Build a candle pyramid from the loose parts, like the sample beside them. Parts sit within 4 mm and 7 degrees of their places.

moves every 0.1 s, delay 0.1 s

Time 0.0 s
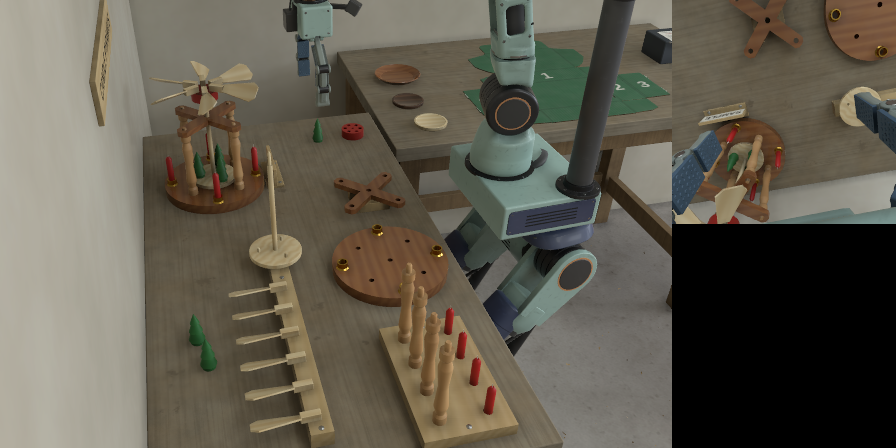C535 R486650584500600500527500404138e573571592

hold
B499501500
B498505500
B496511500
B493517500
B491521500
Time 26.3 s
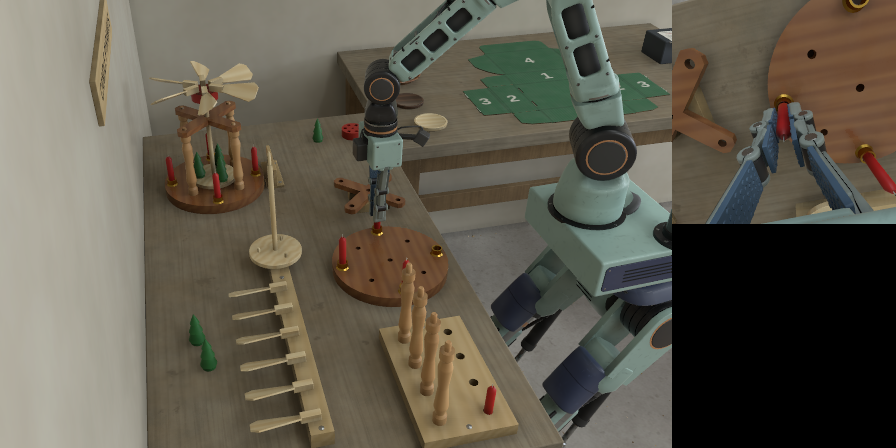C535 R519704557500600500527500404013e586577553

R500507500
R500508500
R500508500
R500506500
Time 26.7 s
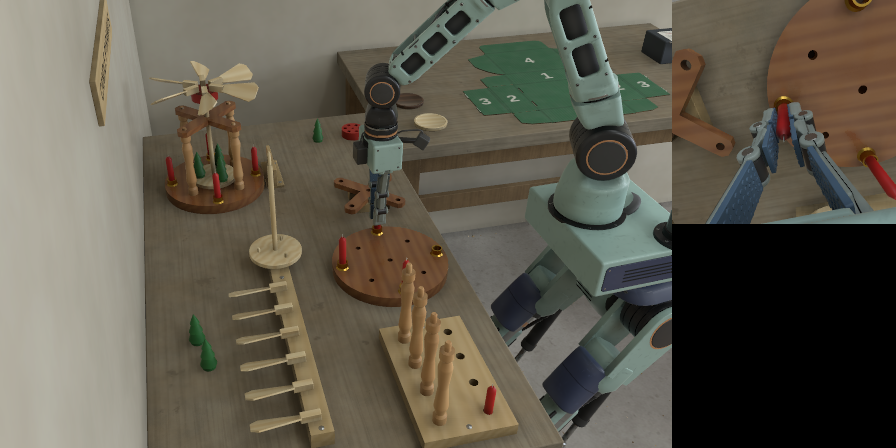C535 R519706557500600500527500404013e585578553

hold
hold
R500500500
hold
hold
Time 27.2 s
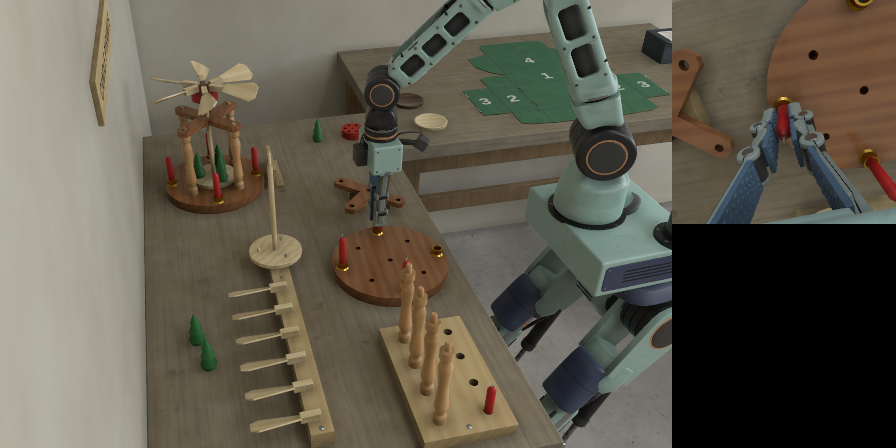C535 R519706557500600500527500404013e584578553

hold
R500500500500500500515
hold
hold
hold
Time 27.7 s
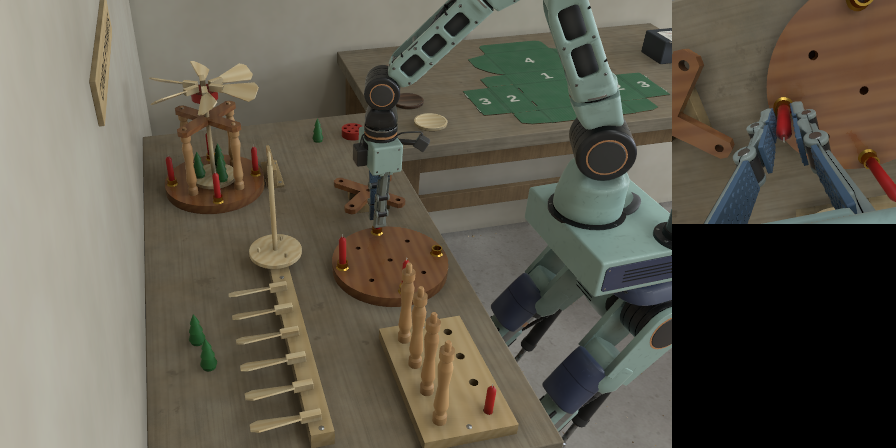C535 R519707557500600500527500404024e584578553

hold
hold
R500489500
R500478500
R500471500
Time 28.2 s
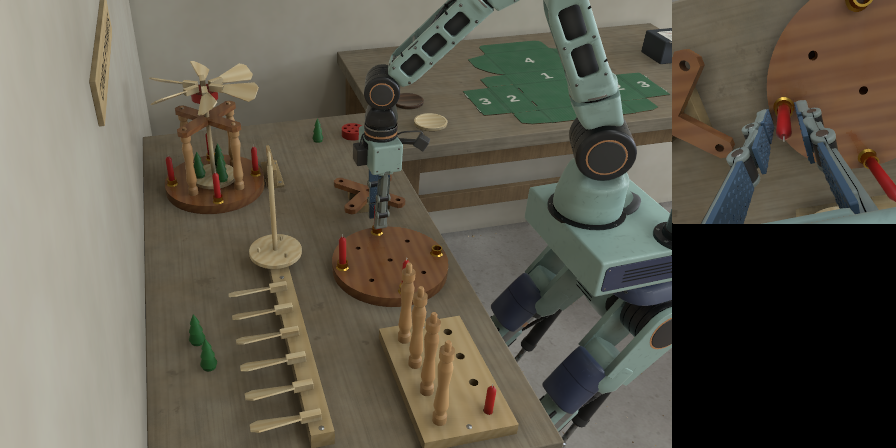C535 R519703557500600500527500404028e587577552

R501470498500499500500
R504467488500497500500
R508465475499495501508
R514474459499492502500
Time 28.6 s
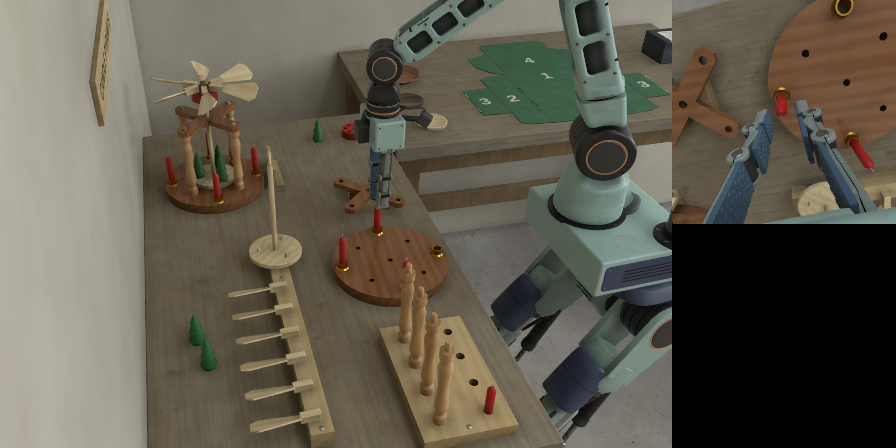C535 R519692555499600500529500404028e594574551

R518487446499490502500
R520497440499489502500
R521502439498489502500
R521503439498488503500
